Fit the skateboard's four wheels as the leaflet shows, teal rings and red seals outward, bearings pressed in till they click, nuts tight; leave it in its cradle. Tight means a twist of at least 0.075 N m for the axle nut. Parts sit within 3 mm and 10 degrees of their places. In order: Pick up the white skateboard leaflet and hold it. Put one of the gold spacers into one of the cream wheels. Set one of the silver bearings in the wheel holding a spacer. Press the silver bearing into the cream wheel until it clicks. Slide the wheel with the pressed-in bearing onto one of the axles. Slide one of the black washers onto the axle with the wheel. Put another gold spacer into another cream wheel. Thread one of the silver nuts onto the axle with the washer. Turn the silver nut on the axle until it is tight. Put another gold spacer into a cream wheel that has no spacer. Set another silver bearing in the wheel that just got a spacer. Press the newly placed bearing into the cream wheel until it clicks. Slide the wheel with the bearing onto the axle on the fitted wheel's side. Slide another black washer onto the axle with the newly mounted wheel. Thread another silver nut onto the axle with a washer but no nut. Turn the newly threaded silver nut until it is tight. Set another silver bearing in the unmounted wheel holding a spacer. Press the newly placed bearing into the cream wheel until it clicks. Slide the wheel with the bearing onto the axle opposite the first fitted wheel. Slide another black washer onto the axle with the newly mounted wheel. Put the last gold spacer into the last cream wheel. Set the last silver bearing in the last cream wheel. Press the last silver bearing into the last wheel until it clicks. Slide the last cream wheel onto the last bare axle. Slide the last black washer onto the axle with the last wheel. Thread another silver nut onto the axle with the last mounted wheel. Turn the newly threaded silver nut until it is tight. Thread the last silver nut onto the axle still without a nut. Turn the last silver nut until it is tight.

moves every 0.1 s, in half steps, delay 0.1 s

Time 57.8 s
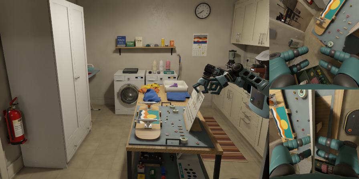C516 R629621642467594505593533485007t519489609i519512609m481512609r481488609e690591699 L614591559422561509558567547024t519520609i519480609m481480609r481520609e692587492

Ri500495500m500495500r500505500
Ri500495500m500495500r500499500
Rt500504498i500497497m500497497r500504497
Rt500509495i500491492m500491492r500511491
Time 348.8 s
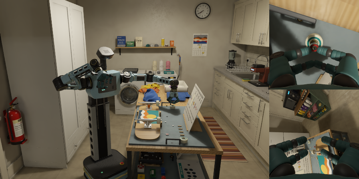C516 R450590588546561436437574525030t519477609i519523609m481523609r481477609e357591619 L596674723500600500599500516011t519513610i519487608m481494607r481505607e539614775

L497516500
hold
hold
hold
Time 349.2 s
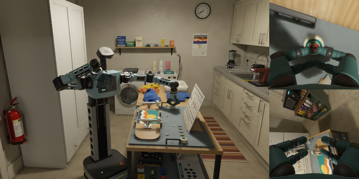C516 R450590588546561436437574525030t519477609i519523609m481523609r481477609e357591619 L596678723500600500599500516011t519513610i519487608m481494607r481505607e539615775

hold
L498498499
L497500498
L497502498i500507496
L497506498
L497506500
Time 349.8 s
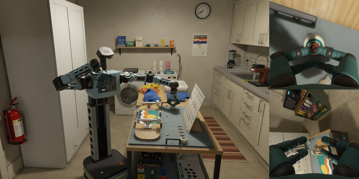C516 R450590588546561436437574525030t519477609i519523609m481523609r481477609e357591619 L596678722500600500599500516011t519513610i519487608m481494607r481505607e540615775

L497506500
L497506500
L497504500
hold
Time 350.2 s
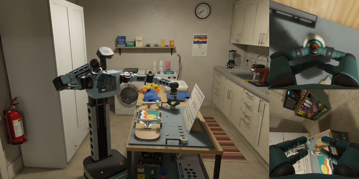C516 R450590588546561436437574525030t519477609i519523609m481523609r481477609e357591619 L596679722500600500599500516011t519513610i519487608m481494607r481505607e540616774

hold
hold
Lt500497498i500504498m500503498r500497498
Lt500500501i500500499m500500499r500501500
Lt500502500i500498500m500498500r500502500
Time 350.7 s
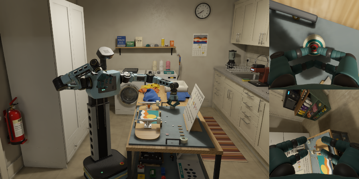C516 R450590588546561436437574525030t519477609i519523609m481523609r481477609e357591619 L596680722500600500599500516011t519513609i519486609m481494607r481506607e540616774

Lt500505500i500495500m500496500r500504500
L499500502t500507499i500494500m500491500r500509500
Lt500507500i500498501m500491501r500509501
Lr500508501
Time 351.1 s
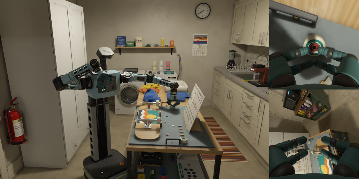C516 R450590588546561436437574525030t519477609i519523609m481523609r481477609e357591619 L595680722500600500599500516017t519516609i519483608m481490607r481509608e540616775

Lt500503501m500496501
L497496500m500498501
L497488500501502498500i500501500m500500501r500500499
L499484502t500497499i500503498m500503499r500496498
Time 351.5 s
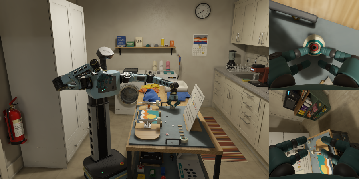C516 R450590588546561436437574525030t519477609i519523609m481523609r481477609e357591619 L596679722500600500599500516022t519521609i519483609m481483609r481517609e540616775

Lt500495497i500506496m500507496r500493496
L499492502500500500500t500494496i500507495m500508495r500493496
Lt500499501i500497501m500497501r500503502
L497498500i500495503
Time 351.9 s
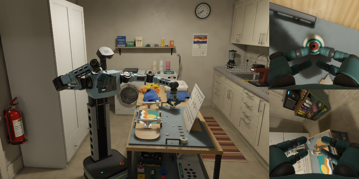C516 R450590588546561436437574525030t519477609i519523609m481523609r481477609e357591619 L596678723501600500599499515013t519517607i519487606m481488606r481512606e540615775

hold
Lt500496501i500503502m500503502r500497502
Li500504501m500504501
L497500500t500495500i500505500r500495500
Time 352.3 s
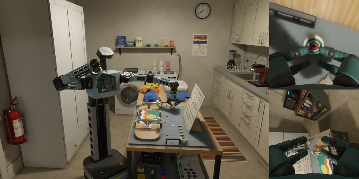C516 R450590588546561436437574525030t519477609i519523609m481523609r481477609e357591619 L596678722500600500599500516015t519516609i519485609m481485609r481515609e540615775

L497504500t500495500i500505500m500505500r500495500
L497508500t500495500i500505500m500505500r500495500
L497512500t500495500i500505500m500505500r500495500
L497512500t500495500i500505500m500505500r500495500
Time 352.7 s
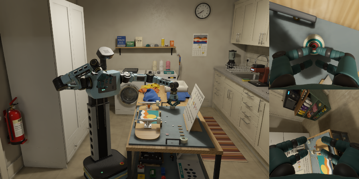C516 R450590588546561436437574525030t519477609i519523609m481523609r481477609e357591619 L596678722500600500599500516005t519510609i519490609m481490609r481510609e540616774

L497514500t500497500i500503500m500503500r500498500
L497516500t500498499i500503498m500503498r500497498
L497522500t500497498i500505497m500505496r500494496
L499526502t500496498i500506496m500507495r500493495
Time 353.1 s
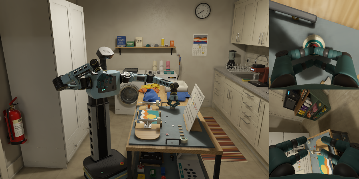C516 R450590588546561436437574525030t519477609i519523609m481523609r481477609e357591619 L596680722501600500599499516000t519506608i519494608m481493609r481506609e540616774

L499530502
L499532502
hold
hold
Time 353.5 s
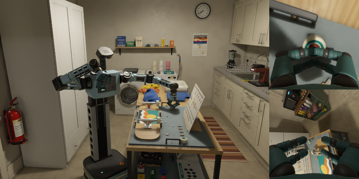C516 R449590588546561436437574525030t519477609i519523609m481523609r481477609e357591619 L596681722501600501599499516000t519505605i519494605m481494608r481505609e540617773

hold
hold
hold
Le496520502
Le494532501
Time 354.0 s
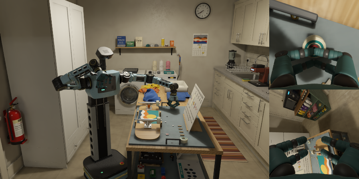C516 R449590588546561436437574525030t519477609i519523609m481523609r481477609e357591619 L596681722501600501599499516000t519505605i519494605m481494608r481505609e540617773

Le492540501
Le491544499
Le490546497
Le487552493
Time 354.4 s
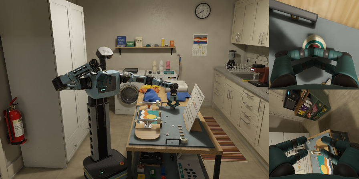C516 R449590588546561436437574525030t519477609i519523609m481523609r481477609e357591619 L596682722501600501599499516000t519505605i519494604m481494608r481505609e539623773

Le485558489
Le485552489
hold
hold
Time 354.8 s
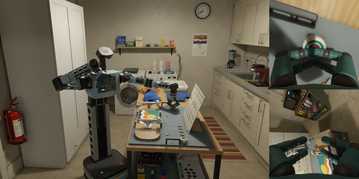C516 R449590588546561436437574525030t519477609i519523609m481523609r481477609e357591619 L595682722501600501599499516000t519505605i519494604m481494608r481505609e537630771

Lt500498502
hold
hold
L503502502500500500500
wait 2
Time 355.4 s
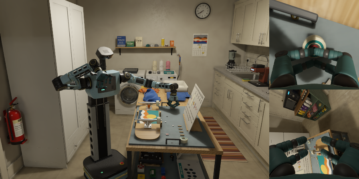C516 R450590587546561436437574525030t519477609i519523609m481523609r481477609e357591619 L596681722501600502599499516000t519505605i519494605m481494608r481505609e537631771

hold
hold
hold
L500500503500500500500i500505498m500505496r500495496
Lt500499500i500504498
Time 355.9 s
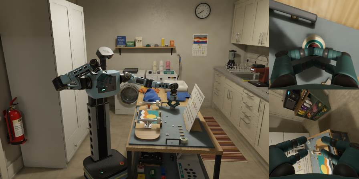C516 R450590588546561436437574525030t519477609i519523609m481523609r481477609e357591619 L596681722501600502599499516000t519505607i519494607m481494608r481505609e537630771

Lt500500499m500504496r500496496
L499502502
L499500502i500503498
Lm500503496
Lm500503497r500497497
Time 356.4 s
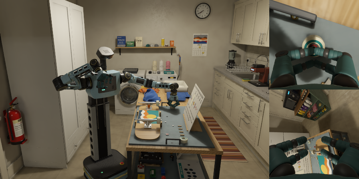C516 R450590588546561436437574525030t519477609i519523609m481523609r481477609e357591619 L596681722501600502599499516000t519506607i519494607m481493607r481505608e537630771

hold
Lt500500499i500502498m500503497r500498497
L496514502497500500500t500505502i500496501m500497500r500504500
L498526503495498504500t500517507i500483507m500484506r500517506
L498516503t500523509i500473509m500474508r500527508
L499498504496500502500t500526509i500471510m500475507r500525507
L502476511499508502500t500528509i500467511m500484503r500516503
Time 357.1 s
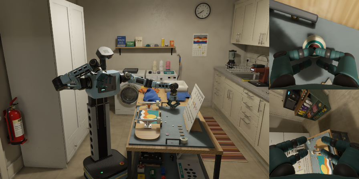C516 R449590588546561436438574525030t519477609i519523609m481523609r481477609e357591619 L595681723500600500599500517007t518512607i519489606m481478613r481522613e537630771

L503460520499514502500t500528508i500470509m500493501
L501456526498520503500t500522506i500485504m500498500r500502500
L495454528497522500500t500506501i500497500m500499500r500501500
L489466522t500499498i500501498
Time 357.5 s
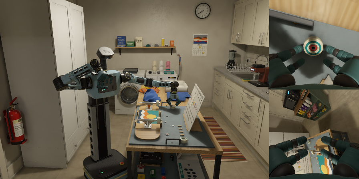C516 R451590588546561436437573525030t519477609i519523609m481523609r481477609e357591619 L596675725499600500600501509054t518536618i519466617m481469615r481531615e537626775

L491480513500510500500t500497497i500502498
Lt500498498
hold
Li500501500m500501500r500499500
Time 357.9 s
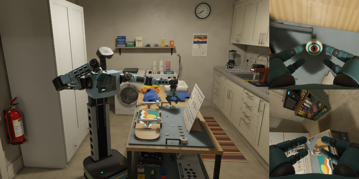C516 R450590588546561436437574525030t519477609i519523609m481523609r481477609e357591619 L595672727499600499600501503047t518531615i519468615m481469615r481531615e537625776

Lm500501500r500499500
Lm500501500r500499500
L496498502m500499500r500501500
L495498504m500499500r500501500
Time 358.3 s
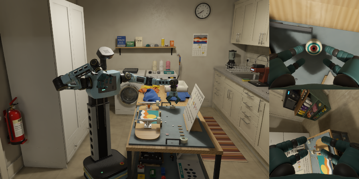C516 R450590588546561436437574525030t519477609i519523609m481523609r481477609e357591619 L595672727499600499600501503046t519531615i519469615m481469615r481531615e537625776

hold
hold
hold
L497514500
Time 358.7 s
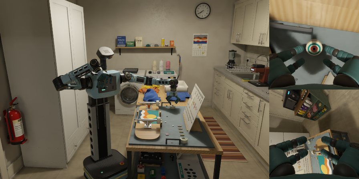C516 R451590588546561436437574525030t519477609i519523609m481523609r481477609e357591619 L595672728499600499600501503046t519531615i519469615m481469615r481531615e537625777

L498530499
L498550499501500498500
L498558499
L498556499
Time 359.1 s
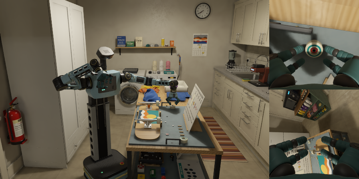C516 R450590588546561436437574525030t519477609i519523609m481523609r481477609e357591619 L595677727499600500600501503046t519531615i519469615m481469615r481531615e536627776

L496544499
L496528499
hold
hold
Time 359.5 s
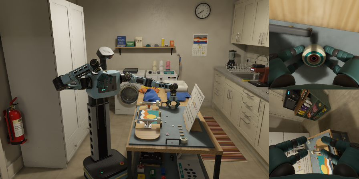C516 R451590588546561436437574525030t519477609i519523609m481523609r481477609e357591619 L595685727499600500600501503046t519531615i519469615m481469615r481531615e536629776

hold
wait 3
L500498500
hold
hold
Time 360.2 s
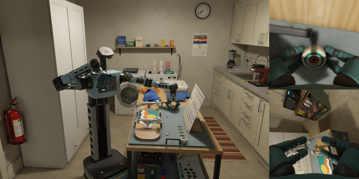C516 R450590588546561436437574525030t519477609i519523609m481523609r481477609e357591619 L595685727500600500600500503046t519531615i519469615m481469615r481531615e536629776

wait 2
Lt500496496i500504496m500505496r500495496
L494498501
L494498501500500497500t500496496
Lt500500501i500499501m500503497r500497497
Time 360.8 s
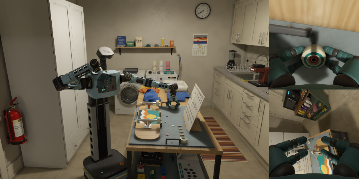C516 R450590588546561436437574525030t519477609i519523609m481523609r481477609e357591619 L595685727500600500600500503040t519527612i519472613m481472612r481528612e536629776

Lt500501501m500500501r500497498
L497496500500500500500t500498499i500503499m500502499r500498499
L497498500t500493496i500510495m500507497r500493497
L497494500t500490494i500515492m500514493r500488494
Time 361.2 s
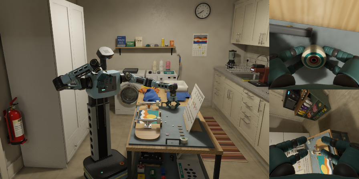C516 R450590588546561436437574525030t519477609i519523609m481523609r481477609e357591619 L595685727501600500600499503040t519527612i519471613m481472612r481526611e536629776

L497476500t500490495i500515492m500515492r500486493
L495454494501502496500i500514493m500514493r500487494
L490432476502510484500t500495498i500509496m500510496r500492497
L482420453505520472500
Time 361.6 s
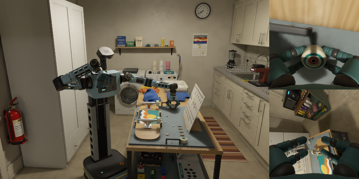C516 R451590588546561436437574525030t519477609i519523609m481523609r481477609e357591619 L595681726502600500600498502036t519525610i519474612m481474611r481524610e536627777

L475416432508528459500t500494498i500511496m500511495r500490496
L469416416509534450500t500493497i500512495m500513494r500489494
L467416405509538443500t500492496i500514494m500514493r500487493
L465414398510542438500
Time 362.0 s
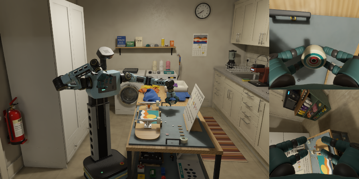C516 R450590588546561436437574525030t519477609i519523609m481523609r481477609e357591619 L592668716525597503596476486036t519526610i519474612m481474611r481524610e537624778

L461412393511544434500
L456412394512546432500t500492497i500513494
L441422403511548429500
L426434417513550428500
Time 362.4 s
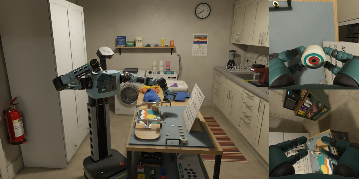C516 R450590588546561436437574525030t519477609i519523609m481523609r481477609e357591619 L587653698559581498575445462036t519525610i519474612m481475611r481524610e538627772

L414444428513552423500
L407448431513554421500
L401448429514556416500
L399448427514558416500
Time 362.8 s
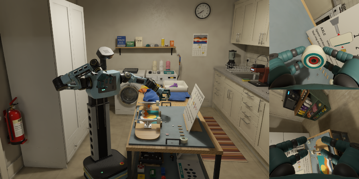C516 R450590588546561436437574525030t519477609i519523609m481523609r481477609e357591619 L574643686585550482531425441036t519525610i519474612m481475611r481524610e538628770

L404452431514556419500
L414456438514550426500
L429464451512540439500
L447474464508530454500
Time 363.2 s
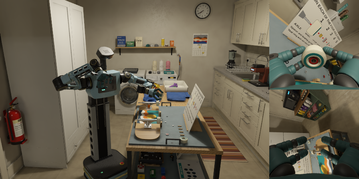C516 R450590588546561436437574525030t519477609i519523609m481523609r481477609e357591619 L559634674590513457479428434036t519525610i519474612m481475611r481524610e537632768

L468486479505520472500
L487494491
Lt500494498i500511496m500512494r500489494
Lt500493497i500512495m500513493r500488493
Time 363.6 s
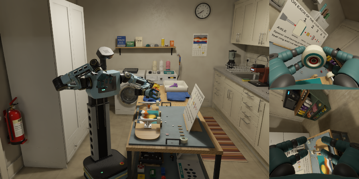C516 R450590588546561436437574525030t519477609i519523609m481523609r481477609e357591619 L553631670585500448460435435036t519525610i519474612m481475611r481524610e537632769

Lt500492497i500513494m500514492r500487492
hold
Lr500487493
hold
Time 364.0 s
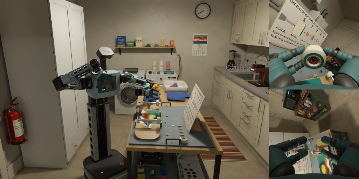C516 R450590588546561436437574525030t519477609i519523609m481523609r481477609e357591619 L554631670585500448460435435036t519525611i519474612m481475611r481524610e537632769

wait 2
B499498502
B495492507
B490482515
L493496503 B484472523
B479464530
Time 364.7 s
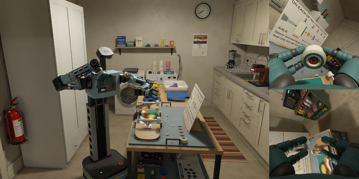C516 R451590588547561437436573524030t519477609i519523609m481523609r481477609e355591618 L552632672586500449462435435036t519525611i519474612m481475611r481524610e533632771

B475456536
B472449542
B469443546
B467440549
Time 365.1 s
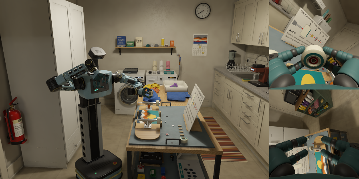C516 R444590590553561442435574517030t519477609i519523609m481523609r481477609e347591610 L537631684591500458468435431036t519525611i519474612m481475611r481524610e508632780

B467438551
B467437552
B467438551
B468441549
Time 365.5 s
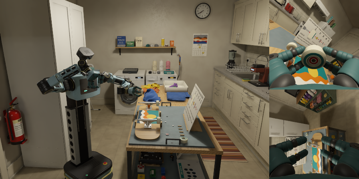C516 R434590590562561451433574507030t519477609i519523609m481523609r481477609e335591593 L511631698596500473480435427036t519525611i519474612m481475611r481524610e463631789

B470446545
B473451540
B477458534
B481467528
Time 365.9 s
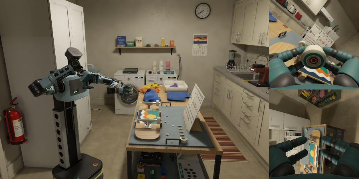C516 R428590589567561458433574499030t519477609i519523609m481523609r481477609e330591583 L492631705599500484488435425036t519525611i519474612m481475611r481524610e439632791

B486476521
B491485512
hold
hold
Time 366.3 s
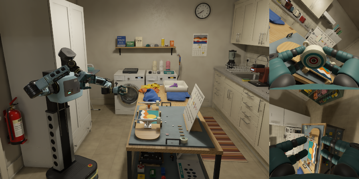C516 R424590589570561463433574495030t519477609i519523609m481523609r481477609e327591576 L480631708600500491493435424036t519525611i519474612m481475611r481524610e422631790

Lt500493498i500513495r500487492
hold
hold
hold
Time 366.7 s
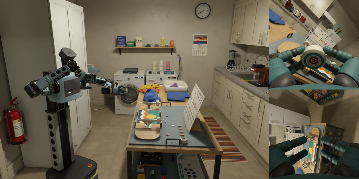C516 R425590589570561463433574495030t519477609i519523609m481523609r481477609e326591576 L481632709600500490493435424036t519525611i519474612m481475611r481524610e422631790

hold
hold
L506520499
L515542496503500500500
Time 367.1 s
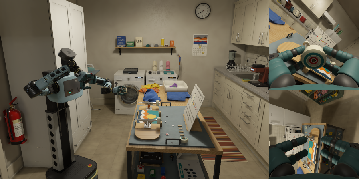C516 R424590589570561463433574495030t519477609i519523609m481523609r481477609e326591576 L481631709600500491493435424036t519525611i519474613m481475611r481524610e422631790

L529576491506500499500
L539600486507502500500
L545616486507502500500
L542616486507502500500
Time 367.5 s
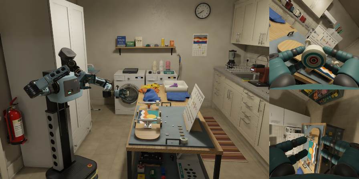C516 R424590589570561463433574495030t519477609i519523609m481523609r481477609e326591576 L485641707600500491492437423036t519525611i519474613m481475611r481524610e422635788

L535598489507502500500
L525574493
L514544495
hold
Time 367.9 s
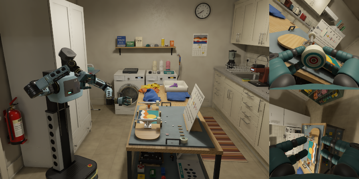C516 R424590589570561463433574495030t519477609i519523609m481523609r481477609e326591576 L492659705599500490492440421036t519525611i519474613m481475611r481524610e421642783

L500506500
hold
hold
hold
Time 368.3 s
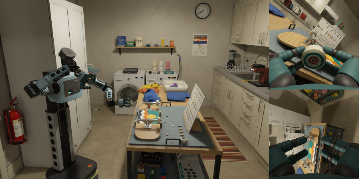C516 R424590589570561463433574495030t519477609i519523609m481523609r481477609e326591576 L493661705599500489492440421036t519525611i519474613m481475611r481524610e421643783

L512498504
L529496504
L548496505
L556496504500498500500
